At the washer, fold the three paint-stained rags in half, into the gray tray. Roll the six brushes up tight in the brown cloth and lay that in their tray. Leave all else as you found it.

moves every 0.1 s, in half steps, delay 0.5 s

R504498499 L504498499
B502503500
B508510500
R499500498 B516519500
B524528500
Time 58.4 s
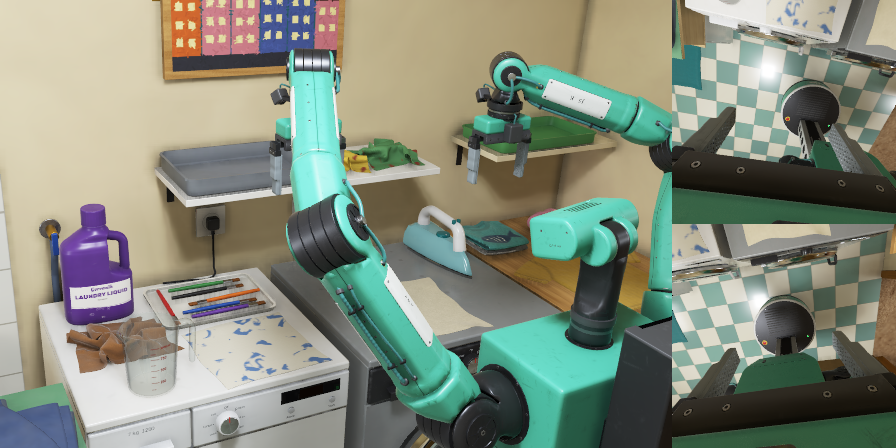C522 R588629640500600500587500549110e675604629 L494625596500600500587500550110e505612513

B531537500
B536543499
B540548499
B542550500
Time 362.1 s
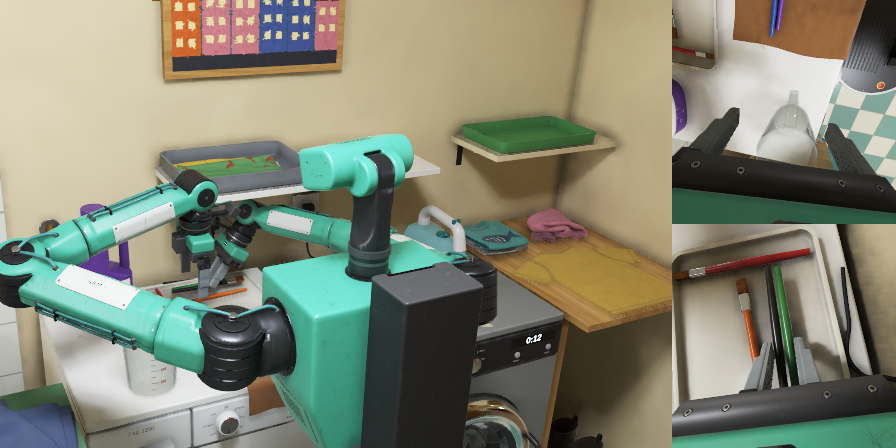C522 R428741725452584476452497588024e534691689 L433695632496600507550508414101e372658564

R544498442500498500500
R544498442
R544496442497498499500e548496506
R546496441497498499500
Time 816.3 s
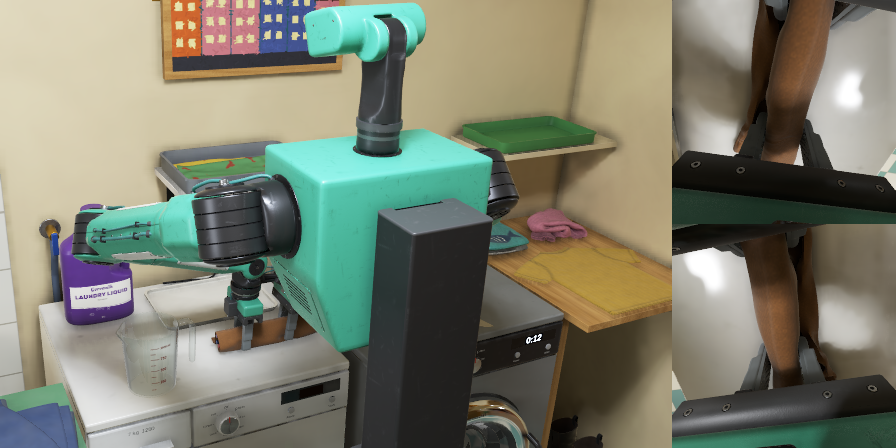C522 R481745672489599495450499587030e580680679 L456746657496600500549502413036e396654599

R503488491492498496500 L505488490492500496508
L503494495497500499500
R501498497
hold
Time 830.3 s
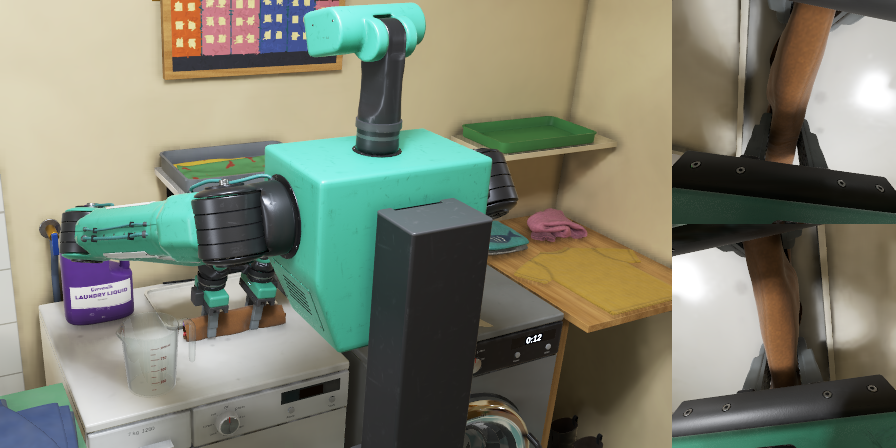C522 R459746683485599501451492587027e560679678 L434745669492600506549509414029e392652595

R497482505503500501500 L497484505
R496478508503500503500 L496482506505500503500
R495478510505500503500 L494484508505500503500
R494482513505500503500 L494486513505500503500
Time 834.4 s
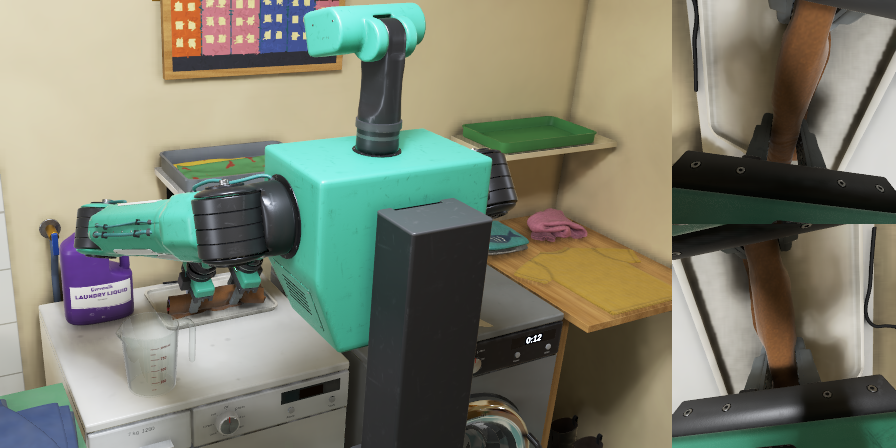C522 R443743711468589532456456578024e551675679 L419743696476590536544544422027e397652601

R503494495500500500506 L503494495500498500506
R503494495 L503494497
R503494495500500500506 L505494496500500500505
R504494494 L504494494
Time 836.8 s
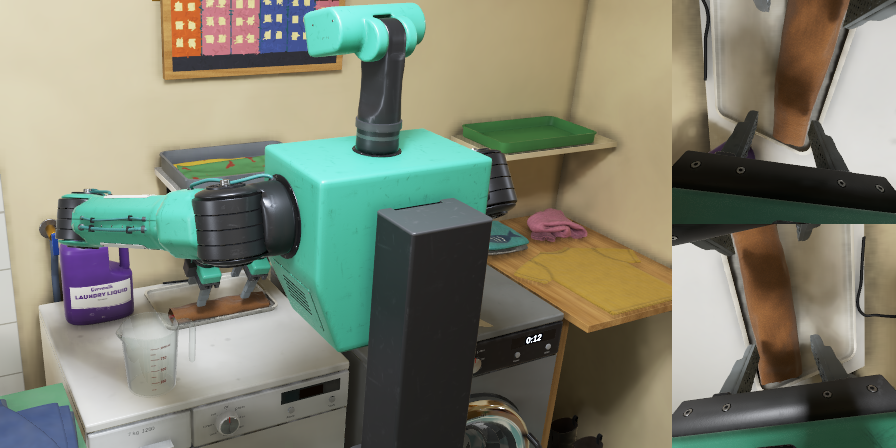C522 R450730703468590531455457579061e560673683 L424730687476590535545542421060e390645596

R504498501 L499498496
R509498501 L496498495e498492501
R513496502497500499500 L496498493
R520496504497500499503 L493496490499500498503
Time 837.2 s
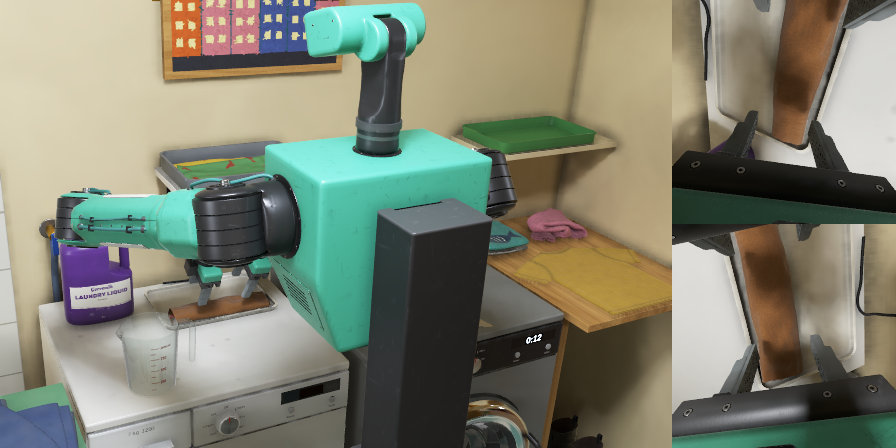C522 R451729702468590531455457579061e561673683 L425729687476591535545542421060e390645596

R526496509 L491496486497500499500
R528498508 L489494485497500499504
R527496506497500499500 L489496487
R530496507 L487496485
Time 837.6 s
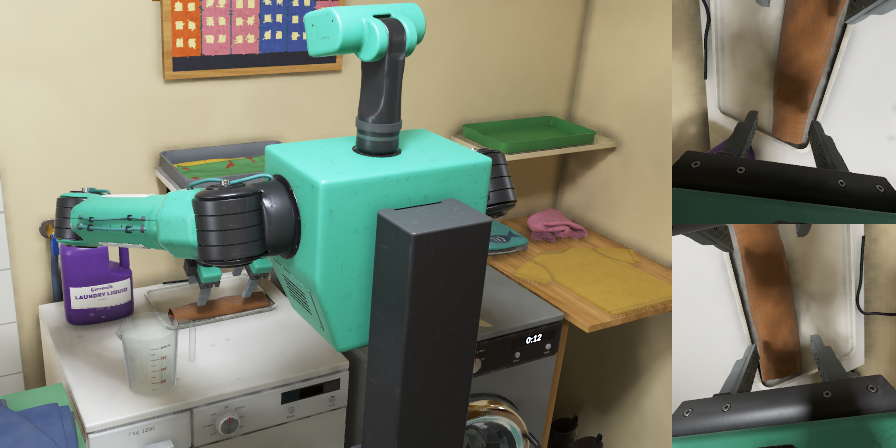C522 R451729702468590531455457579061e561672683 L424729687476591535545542421060e390644596

R528494508 L489496485497500499500
R528496510499500498503 L489496485497500499503
R528496508497500499500e520488508 L489496485
R530496509 L487496485
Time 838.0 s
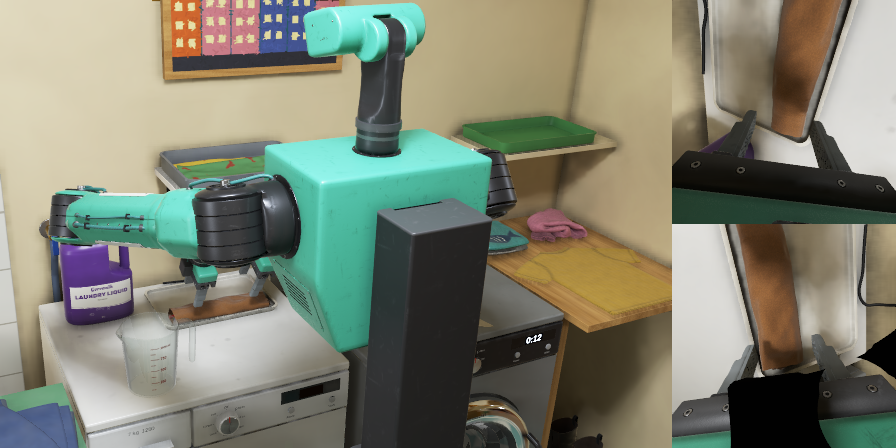C522 R456729704469590530455458579064e566672684 L422729684477591534545541421064e388643594

R530494509 L487496485497500499500
R529496505497500499503 L489496485497500499503
R525496507 L489496487
R521498506 L490496489
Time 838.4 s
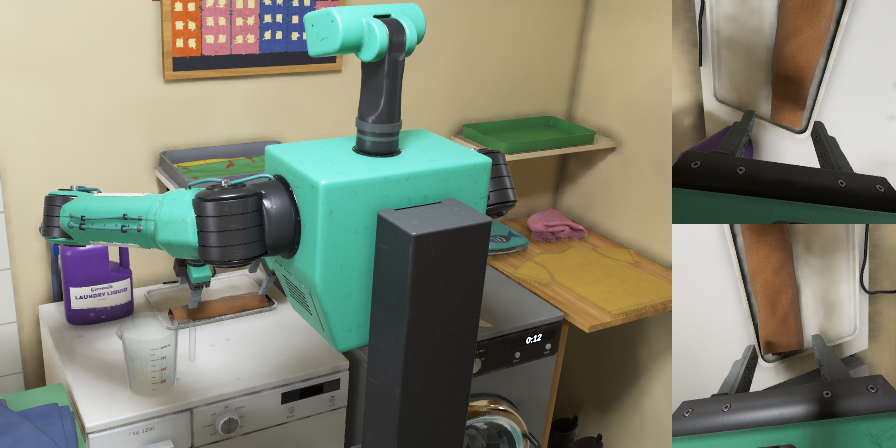C522 R462728706470591528455460580066e571671685 L419728682477592533546540420067e386642591

R516498503 L495496491497500499500
R511498501 L498496494
L499498496
hold
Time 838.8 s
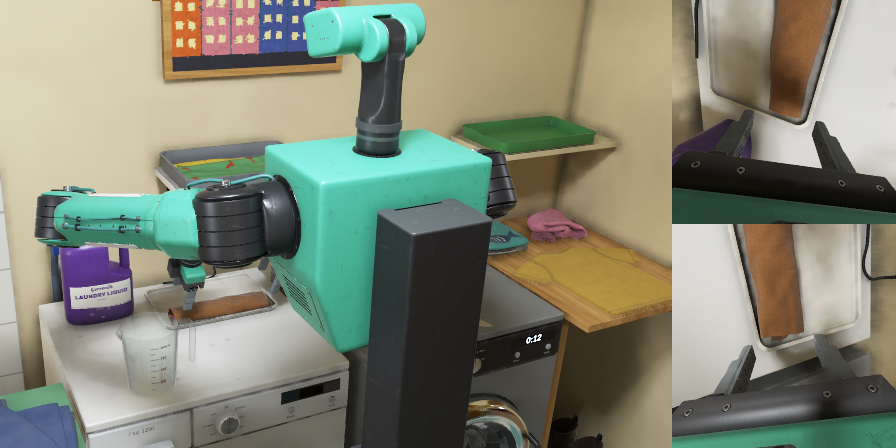C522 R468727708470592527454462580070e577669686 L416728679478592532546538420070e384642588

hold
hold
R497498497499498503503
R494500496496498506507
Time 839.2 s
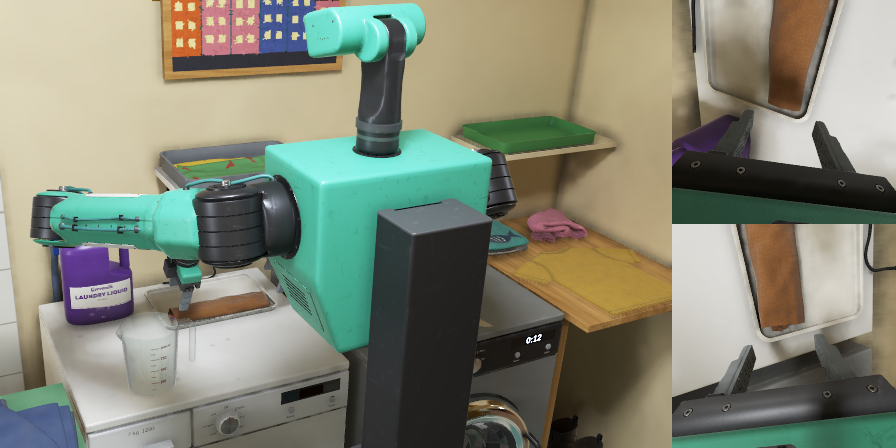C522 R471727709471592527454462580070e580669686 L415727677479593531546537420070e383641587

R489504493494496508500
R487506492493494511504
R484508488494494513500
R484508488494494514505
R484506488492494515500
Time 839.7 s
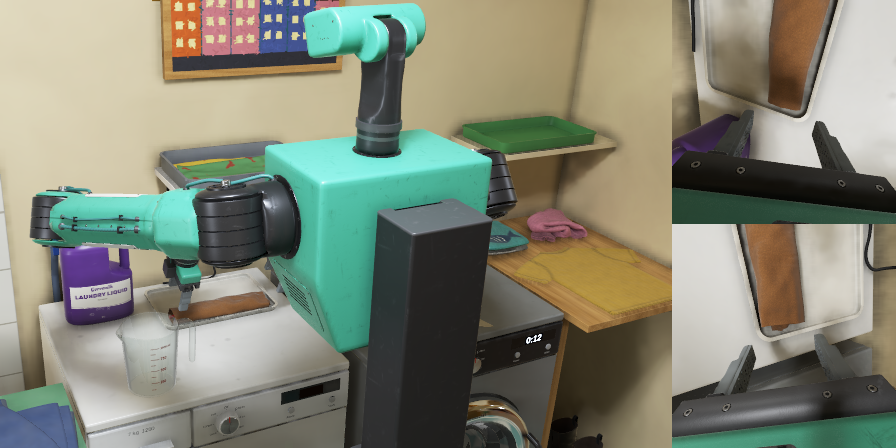C522 R471727709470592526454462580071e580669686 L415727677479593530546537420070e382641586

R484504490492494513504
R486506490494494513500
R484508490494494513500
R486506494491494511500
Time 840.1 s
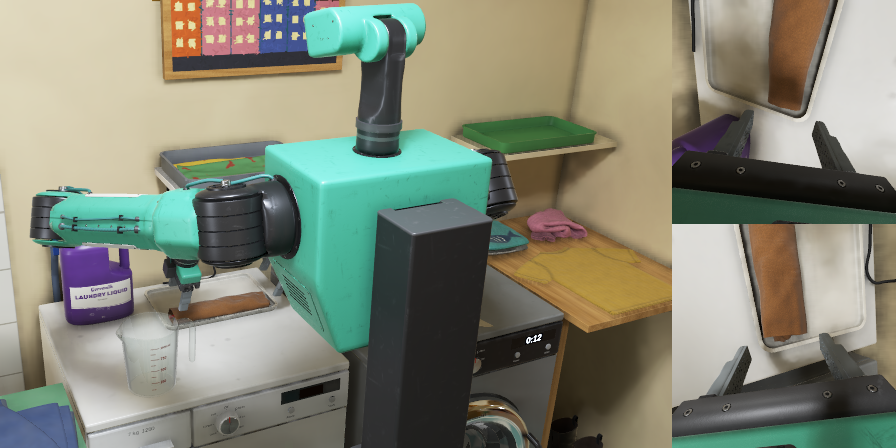C522 R468729708462590520454463581081e581670685 L415727677479593530546537420070e382641586

R486506496490496509500
R487506500492496509500
R488508502492496507503
R488508502489496506500
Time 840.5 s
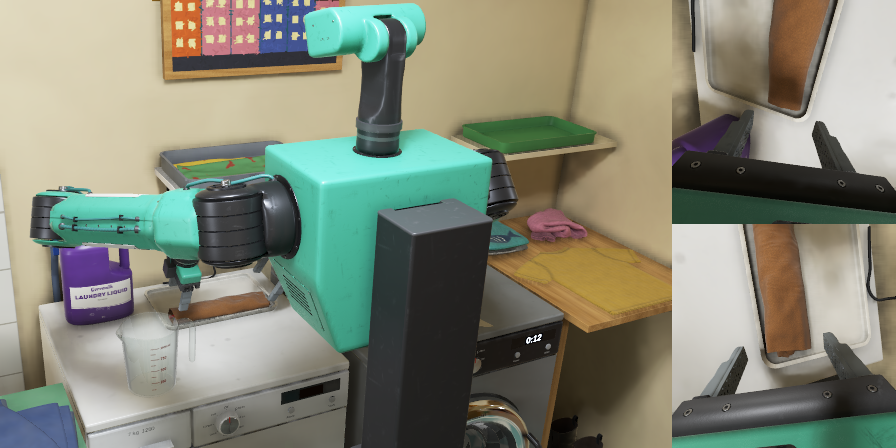C522 R464731706453587514454463581090e582673684 L415727677479593530546537420070e382641586

R488508502489498506500
R489506504489498506500
R489506504489496506500
R487506504491496505500
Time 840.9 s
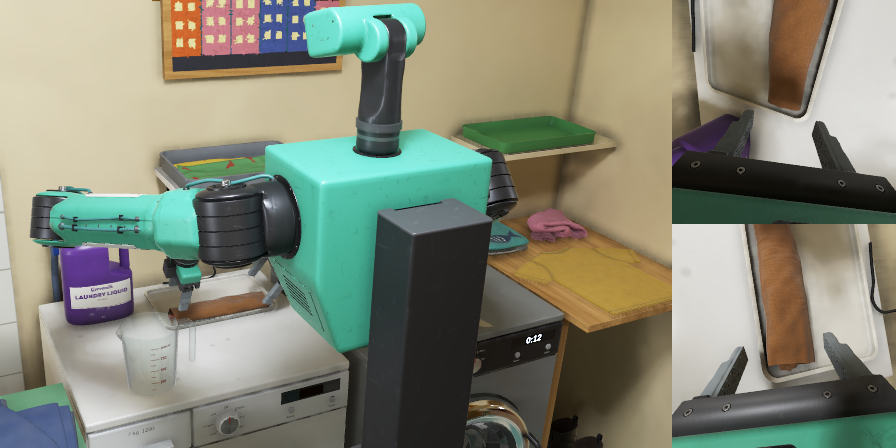C522 R461733705446584506454464581090e581674683 L415727677479593530546537420070e382641586

R488508502491498505500
R492506502493498504500
R494504502495498504500
hold
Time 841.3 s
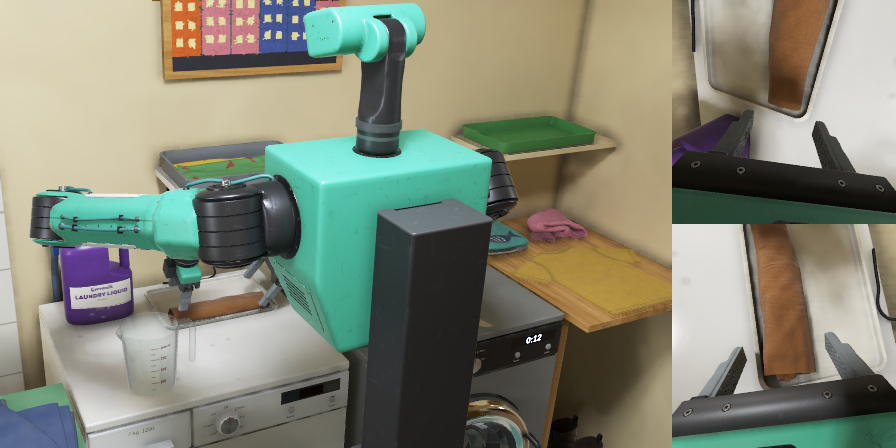C522 R458735706443582498453469583093e579676682 L415727677479593530546537420070e382641586

hold
R501498497500500500500
hold
hold
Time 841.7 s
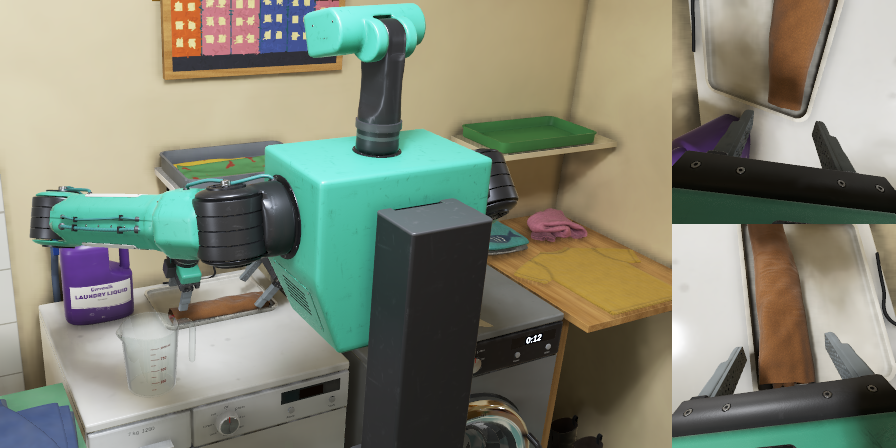C522 R456737707440580492452473584093e575677681 L415727677479593530546537420070e382641586

R499498498497500499500
R499500498494500496500
R499504498490500495500
R500508500487500494500
R497508499487500492500
R497506499487500492500
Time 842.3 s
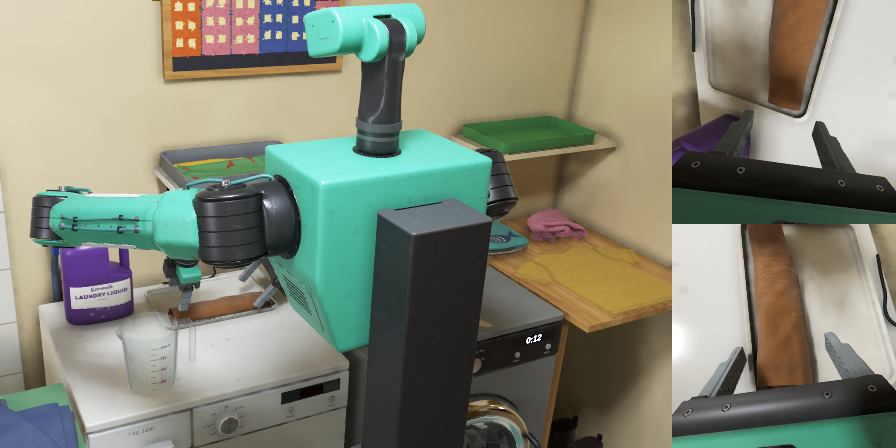C522 R455737708440579490452474584093e575677681 L415727677479593530546537420070e382641586

R499506498487500492500
R499506496487500492500
R497506497487500494500
R497506499487500494500
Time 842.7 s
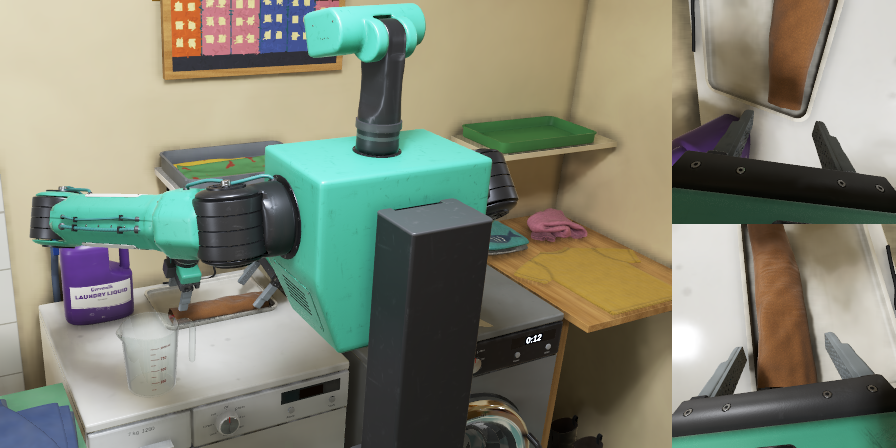C522 R455739708443581484451483586093e572677681 L415727677479593530546537420070e382641586

R497506497487500492500
R499506496487500492500
R498504494490500495500
R501502497492500496500
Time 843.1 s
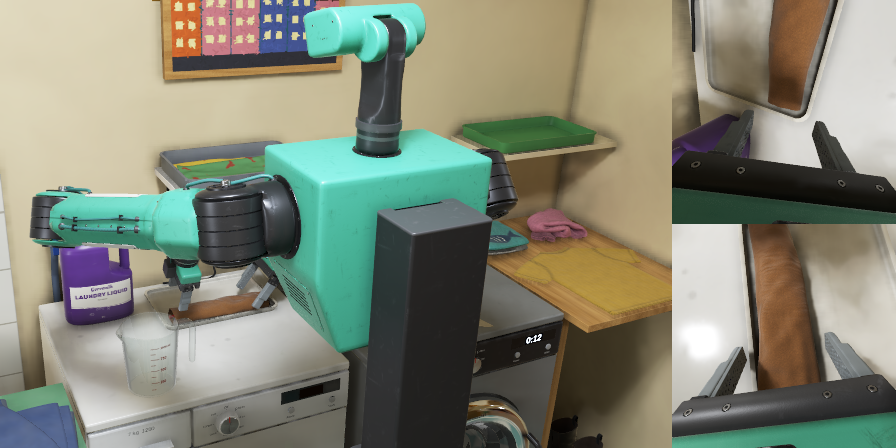C522 R454740707448582476451495587093e566677681 L415727677479593530546537420070e382641586

R501500497
hold
hold
R501498497500500500496
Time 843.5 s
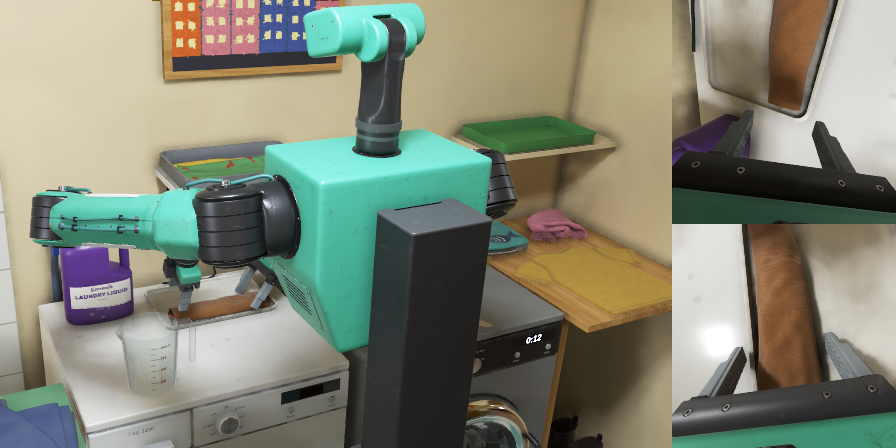C522 R453742707452582468451506587093e559676680 L415727677479593530546537420070e382641586

R500498500
R499496503500500500495
R499496503
R501498502500500500494e484490503
R501498502
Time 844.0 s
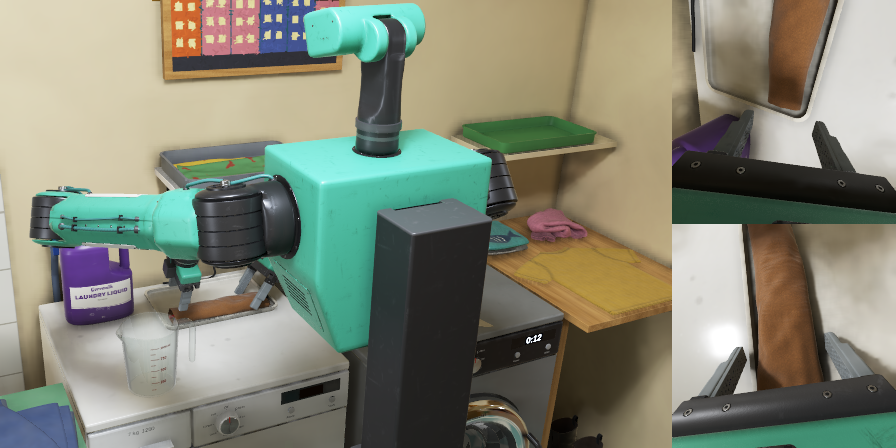C522 R453743707453582465451509587093e557676680 L415727677479593530546537420070e382641586

R499496504500500500495
R499498503
R499496503499500498495
R498498501
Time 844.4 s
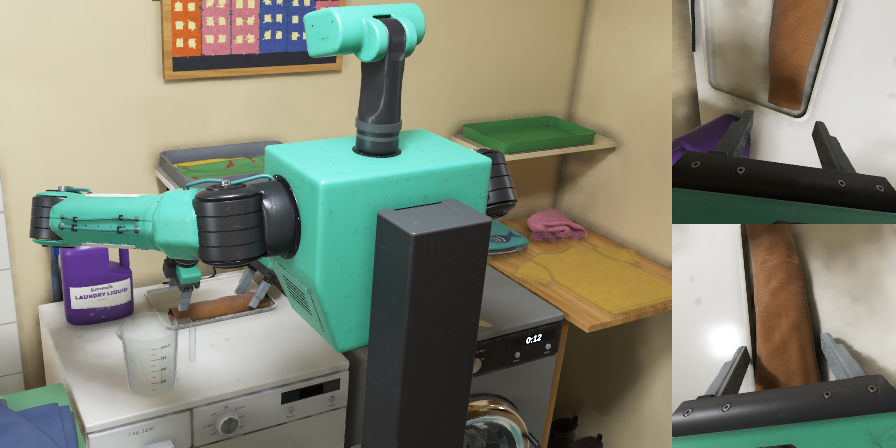C522 R453743708454581465451509587084e556676680 L415727677479593530546537420070e382641586

R498496501500500500494
R501498502498500501500
R501496504
hold
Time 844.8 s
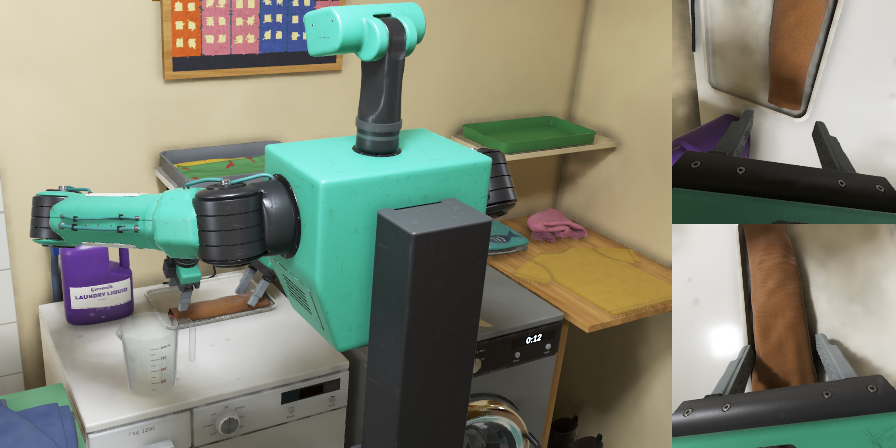C522 R452742709454581465451509587073e555674680 L415727677479593530546537420070e382641586

hold
hold
hold
hold
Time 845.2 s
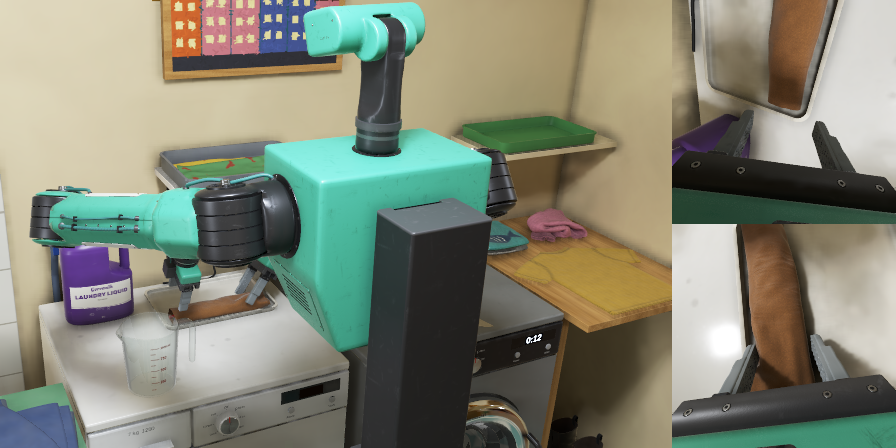C522 R452742710454581464451510586062e553674680 L415727677479593530546537420070e382641586

R501498497503500501497
R501500497
R501502497505500503496
R502502499505500503500
